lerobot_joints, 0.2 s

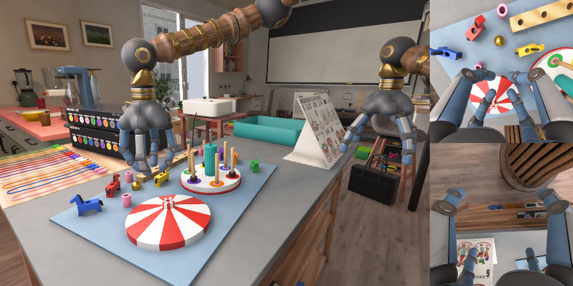R joints 50 -19 -74 118 -20 -111 -75, 408 11 130, 0 0 -100, 0 100 0, 195, tips 0 -110 179, 109 0 179, 0 109 179, -109 0 179. L joints 10 68 114 99 -64 -72 61, 328 710 113, 0 -1 -100, 100 -2 0, 43, tips 0 31 179, 32 0 179, 0 -31 179, -32 0 179. Torso joints 547. Base. Camera -259 548 346, 96 -3 -28, -3 -100 0
{"right_j1.pos": 50.5, "right_j2.pos": -19.2, "right_j3.pos": -74.2, "right_j4.pos": 118.2, "right_j5.pos": -19.9, "right_j6.pos": -111.4, "right_j7.pos": -74.7, "right_grip.pos": 100, "right_thumb_x.pos": 0.0, "right_thumb_y.pos": -109.6, "right_thumb_z.pos": 178.9, "right_index_x.pos": 109.4, "right_index_y.pos": 0.0, "right_index_z.pos": 179.0, "right_middle_x.pos": 0.0, "right_middle_y.pos": 109.4, "right_middle_z.pos": 179.0, "right_ring_x.pos": -109.4, "right_ring_y.pos": 0.0, "right_ring_z.pos": 179.0, "left_j1.pos": 10.3, "left_j2.pos": 68.2, "left_j3.pos": 113.6, "left_j4.pos": 99.1, "left_j5.pos": -63.6, "left_j6.pos": -72.4, "left_j7.pos": 60.6, "left_grip.pos": 22, "left_thumb_x.pos": 0.0, "left_thumb_y.pos": 31.2, "left_thumb_z.pos": 178.9, "left_index_x.pos": 31.7, "left_index_y.pos": 0.3, "left_index_z.pos": 179.0, "left_middle_x.pos": -0.2, "left_middle_y.pos": -31.4, "left_middle_z.pos": 178.7, "left_ring_x.pos": -31.6, "left_ring_y.pos": 0.2, "left_ring_z.pos": 179.1, "t1.pos": 547.4, "forward.pos": 0.0, "left.pos": 0.0, "turn_left.pos": 0.0}

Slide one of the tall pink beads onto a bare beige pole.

{"right_j1.pos": 50.5, "right_j2.pos": -19.2, "right_j3.pos": -74.3, "right_j4.pos": 118.1, "right_j5.pos": -19.9, "right_j6.pos": -111.4, "right_j7.pos": -74.7, "right_grip.pos": 100, "right_thumb_x.pos": 0.0, "right_thumb_y.pos": -109.6, "right_thumb_z.pos": 178.9, "right_index_x.pos": 109.4, "right_index_y.pos": 0.0, "right_index_z.pos": 179.0, "right_middle_x.pos": 0.0, "right_middle_y.pos": 109.4, "right_middle_z.pos": 179.0, "right_ring_x.pos": -109.4, "right_ring_y.pos": 0.0, "right_ring_z.pos": 179.0, "left_j1.pos": 16.2, "left_j2.pos": 65.4, "left_j3.pos": 111.9, "left_j4.pos": 93.2, "left_j5.pos": -62.5, "left_j6.pos": -71.7, "left_j7.pos": 60.0, "left_grip.pos": 22, "left_thumb_x.pos": 0.0, "left_thumb_y.pos": 31.2, "left_thumb_z.pos": 178.9, "left_index_x.pos": 32.1, "left_index_y.pos": 0.3, "left_index_z.pos": 178.8, "left_middle_x.pos": -0.2, "left_middle_y.pos": -32.1, "left_middle_z.pos": 178.7, "left_ring_x.pos": -31.8, "left_ring_y.pos": 0.2, "left_ring_z.pos": 178.9, "t1.pos": 547.5, "forward.pos": 0.0, "left.pos": -0.1, "turn_left.pos": 0.0}
